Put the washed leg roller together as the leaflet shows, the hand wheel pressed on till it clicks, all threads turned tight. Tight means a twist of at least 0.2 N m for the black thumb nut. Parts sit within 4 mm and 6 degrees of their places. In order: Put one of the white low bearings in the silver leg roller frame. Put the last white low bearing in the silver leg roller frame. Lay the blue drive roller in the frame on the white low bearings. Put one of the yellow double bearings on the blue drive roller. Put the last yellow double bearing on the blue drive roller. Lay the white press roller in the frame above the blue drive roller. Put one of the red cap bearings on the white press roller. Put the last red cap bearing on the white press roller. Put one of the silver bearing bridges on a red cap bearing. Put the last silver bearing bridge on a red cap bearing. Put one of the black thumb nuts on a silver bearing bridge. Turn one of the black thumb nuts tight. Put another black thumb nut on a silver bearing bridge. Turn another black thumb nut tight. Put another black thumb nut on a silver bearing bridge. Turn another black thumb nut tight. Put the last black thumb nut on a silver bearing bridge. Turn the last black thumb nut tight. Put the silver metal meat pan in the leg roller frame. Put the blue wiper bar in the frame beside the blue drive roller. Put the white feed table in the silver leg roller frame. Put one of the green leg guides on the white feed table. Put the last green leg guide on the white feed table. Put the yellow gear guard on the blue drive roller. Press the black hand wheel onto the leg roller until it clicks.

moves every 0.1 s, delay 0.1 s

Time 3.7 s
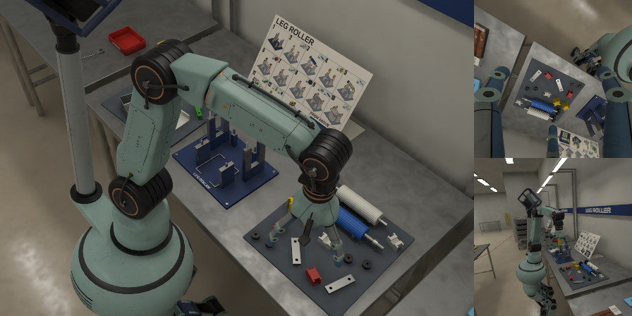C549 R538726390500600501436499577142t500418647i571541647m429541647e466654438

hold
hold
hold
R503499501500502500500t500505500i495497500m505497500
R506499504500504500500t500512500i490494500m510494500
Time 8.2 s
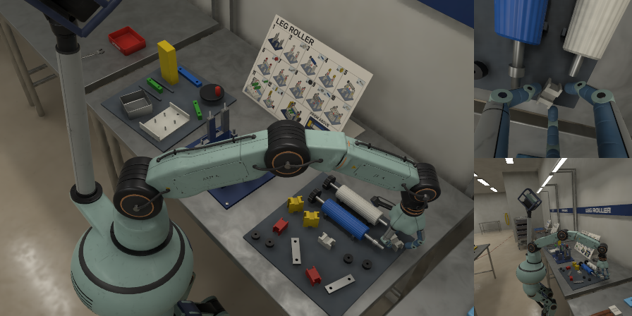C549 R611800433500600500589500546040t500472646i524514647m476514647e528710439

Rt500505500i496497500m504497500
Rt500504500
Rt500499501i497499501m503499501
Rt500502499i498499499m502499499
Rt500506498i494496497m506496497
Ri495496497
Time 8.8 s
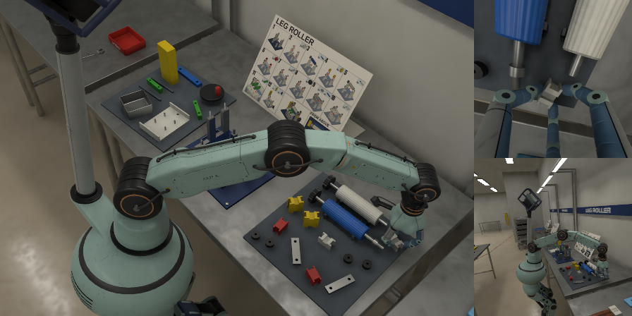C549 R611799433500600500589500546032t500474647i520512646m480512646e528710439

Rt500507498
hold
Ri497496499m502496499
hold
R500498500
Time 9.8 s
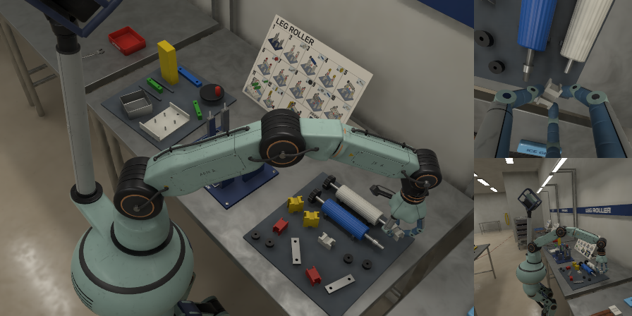C549 R607783436501600500586500552029t500476647i518511646m482511646e522698441

R461458530500484501500
R456465533499482501500
R453470535499481501500
R451474537500481502500i498495499m501495499
R450478538500480502500
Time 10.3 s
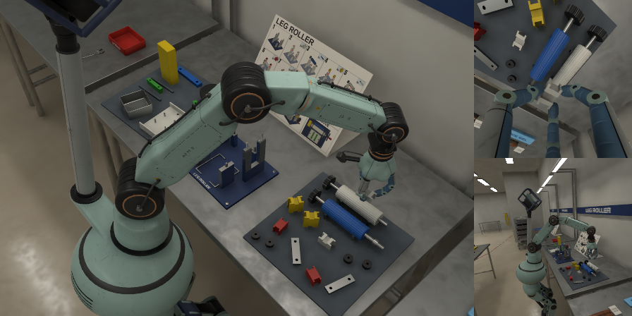C549 R583764454500600499564500577029t500475647i518511645m482511646e500673450

R449482539500479501500
R449484538500480501500
R448486538500479502500
R448488539500479502500
R448489540500479501500
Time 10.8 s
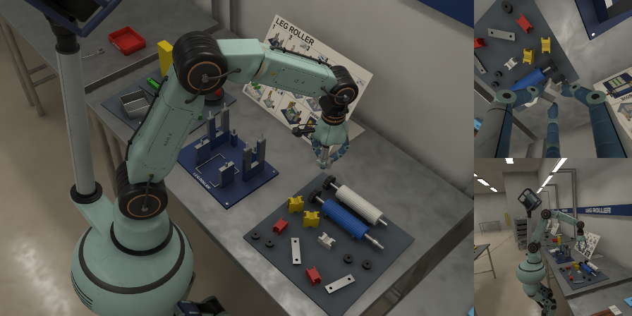C549 R555755476500600499529501596029t500475647i518511646m482510646e477660455

R448490540499479501500
R447492540500479501500
R448493540500479501500
R448494540500479501500
R448496540500479501500
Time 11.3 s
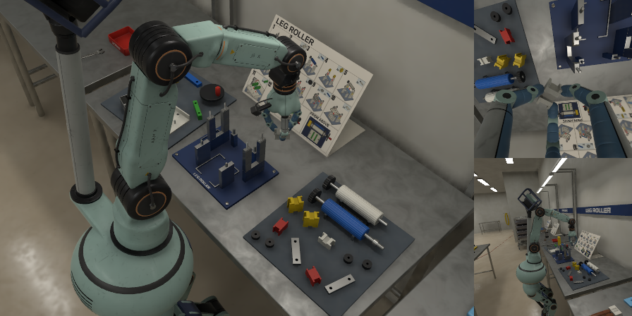C549 R526751497502600497490503599029t500475647i518511646m482510646e460654453

R447497540500478501500
R447498540500478501500
R447500540500479501500
R447502541500479501500
R451504538500480502500
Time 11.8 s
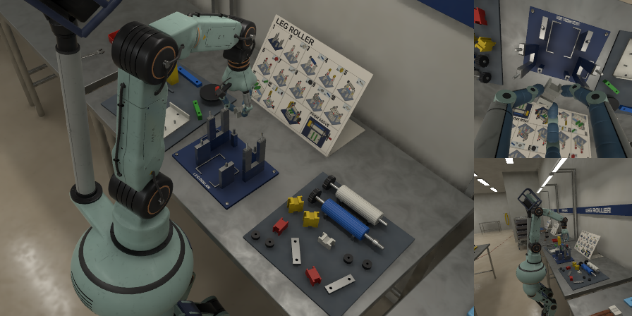C549 R498750519503600497451505587029t500475647i518511646m482510646e455653452

R458507532501483502500
R471510523501489501500
R485511512501494501500
R494507505
hold
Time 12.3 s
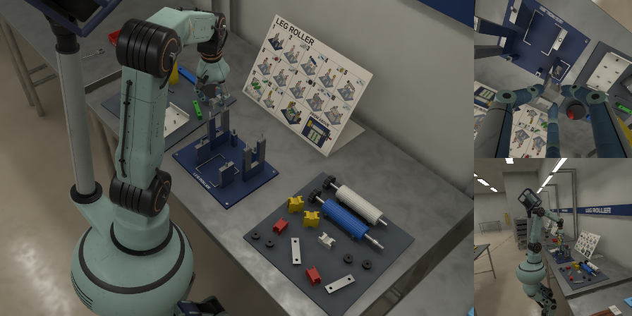C549 R484754530503600498436504577029t500475647i518511646m482510646e456654457

hold
hold
R501509500
R501518499499499501500
R501519499
R501516499
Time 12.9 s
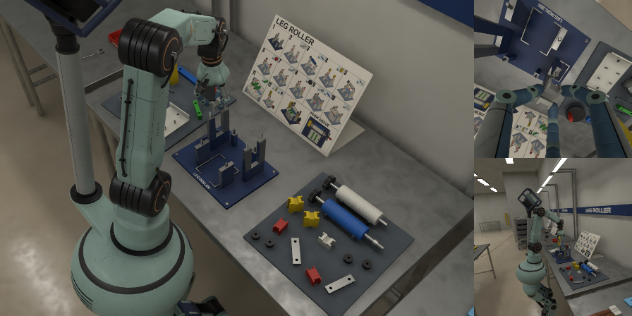C549 R484759529501600497436503576029t500475647i518511646m482510646e457655460

R501513499
R500512500
R500517501
R500525500
R500530500
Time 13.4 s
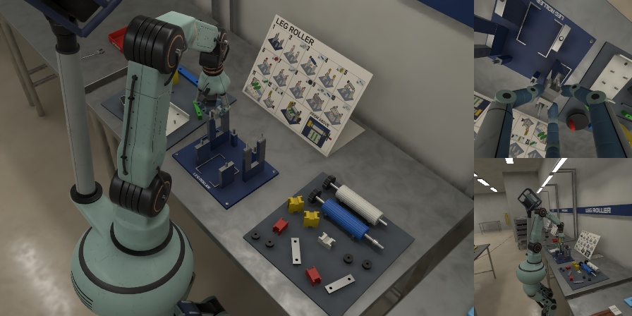C549 R485768529501600497435503576029t500475647i518511646m482510646e459657464

R500532500
R500529500
R499522500
R499512500
hold
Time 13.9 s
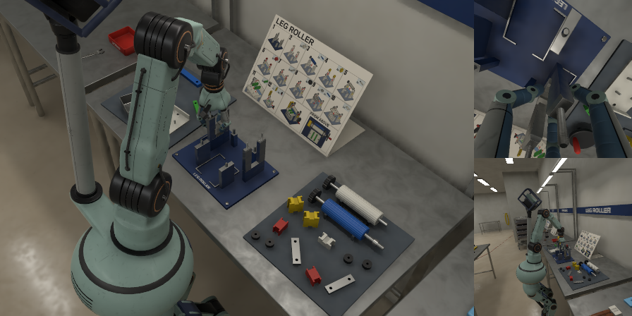C549 R484783529501600497436503576029t500475647i518511646m482510646e462660472

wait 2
Rt500504499i500498500m500498500
Rt500501500i499500500m501500500
Rt500498500i502501500m498501500
Rt500496500i504502500m496502500
hold
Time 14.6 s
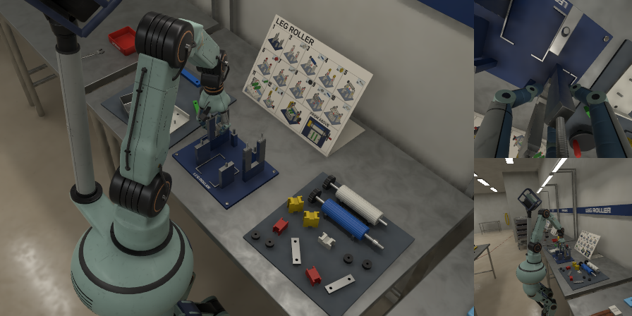C549 R484783529502600497436503576033t500472647i520512646m480512646e462660472

Ri504502500m497502500
Rm497502500
Rt500500499i502501500
R500493500i502501500
R500479500m499501501
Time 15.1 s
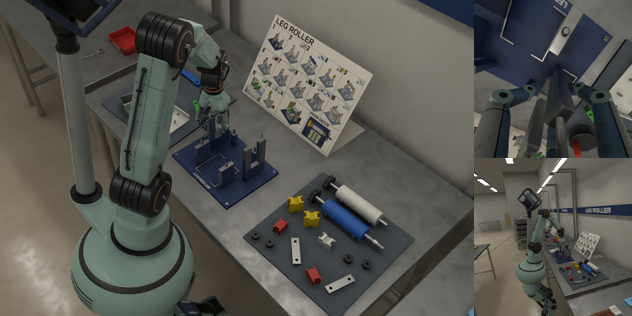C549 R484782529501600497436503576041t500471646i524514646m476514646e462659471

R501463499500501500500
R502449497499503500500
R505442494499508500500t500498500i502501500m498501500
R509440490500515500500
R515443485500523500500
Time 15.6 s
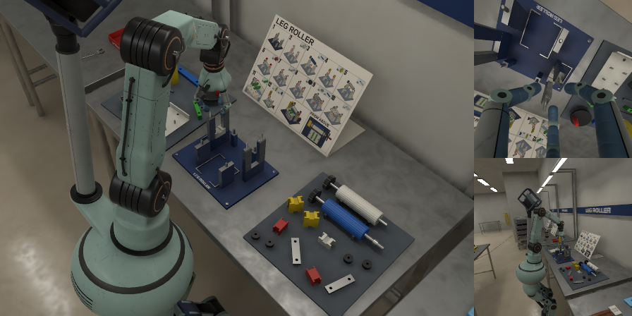C549 R487755527501600497446503584045t500469646i526515646m474515647e456654456

R520450479500531501500
R523462476500536501500
R524474474500538500500
R524484474499539500500
R524491474499538500500
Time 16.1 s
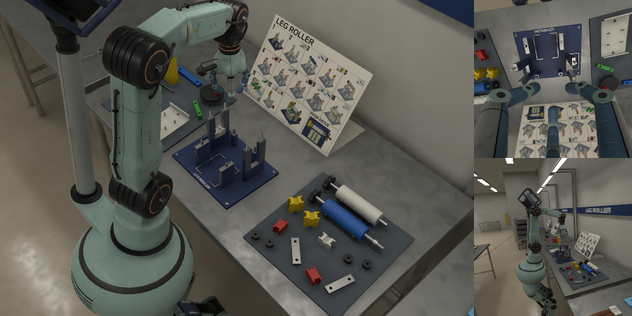C549 R499736513499600498509502600046t500469646i527516646m473516647e451652446

R524496474500537500500
R523500473500538499500
R524503472499538499500
R524506472499538500500
R524509473500537500500
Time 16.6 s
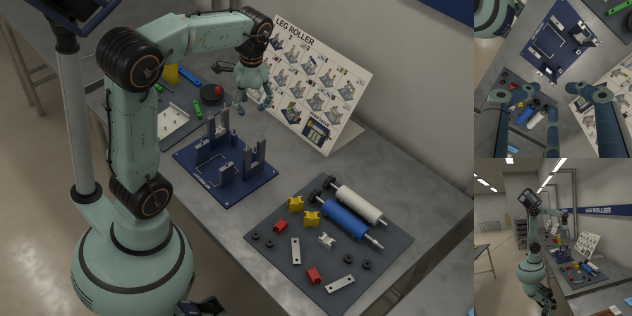C549 R512736498497600499573503568046t500469646i527516646m473516647e449652444

R523510473500537499500
R523512472499537499500
R523514472499538499500
R523515472499538499500
R522516472499538499500
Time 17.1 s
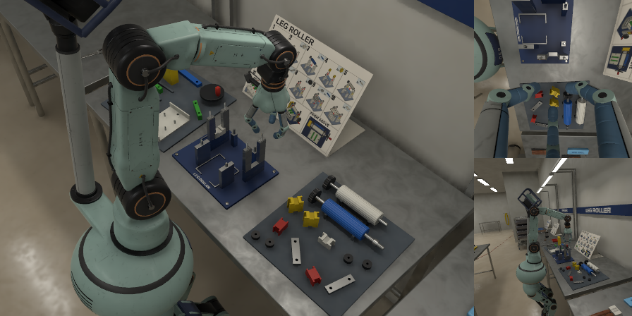C549 R524743483497600501600503502046t500469646i527516646m473516647e451652447

R522518471500537499500
R522519471500537499500
R522520471499538499500
R522521472499538499500
R521522472499537499500
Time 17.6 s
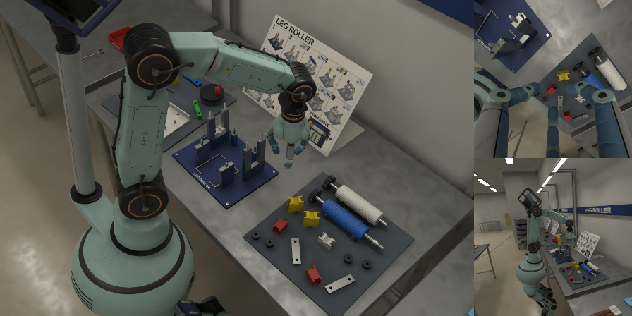C549 R537754467499600502576502435046t500469646i527516646m473516647e460654449

R521522472499537499500
R521523471499538499500
R521524471499538499500
R520525472499538500500
R520526473499537500500
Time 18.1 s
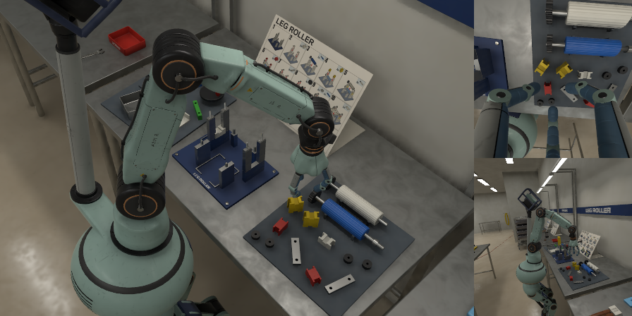C549 R548767451499600501513501401046t500469646i527516646m473516647e474658449

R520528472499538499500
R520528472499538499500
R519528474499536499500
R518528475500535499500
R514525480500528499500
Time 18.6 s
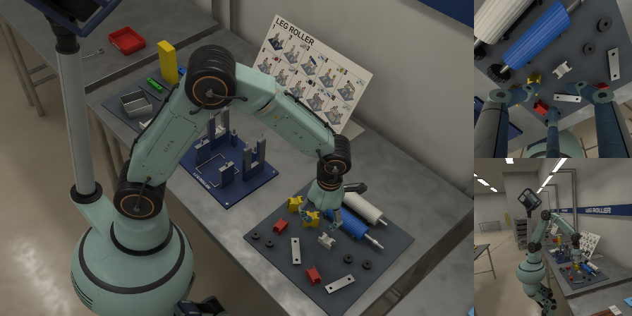C549 R558782436500600501446500416046t500469646i527516646m473516647e490665444

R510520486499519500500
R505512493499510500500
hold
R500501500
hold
